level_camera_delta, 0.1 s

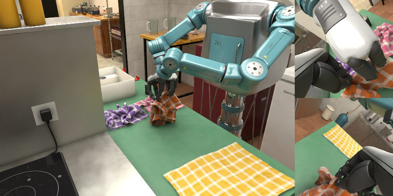R 92 435 945, 0 100 0, 44 0 -90, 0, tips 16 36 124, 23 49 125, 4 47 125. L 28 435 906, 0 100 0, 68 0 -73, 0, tips 14 -42 124, 22 -47 125, 4 -51 125. Base. Camera 601, -1 44 90, 100 3 0

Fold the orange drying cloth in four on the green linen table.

R504516496500500500500t502521492i496485493m501494497 L504516496t503482493i497512494m501505498 B500500500
